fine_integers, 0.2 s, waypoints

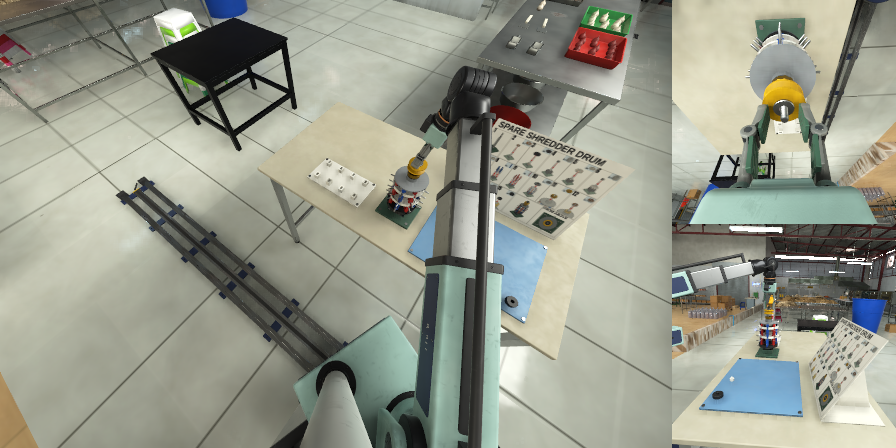R 481 526 279, -8 14 -99, -93 -37 2, 38. Base. Camera -10 226 783, 26 42 -87, 85 -53 0
48098,52625,27907,-25296,17201,2264,3814,0,0,0

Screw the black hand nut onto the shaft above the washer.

48189,52393,28857,-25296,17204,2265,3817,1,0,1
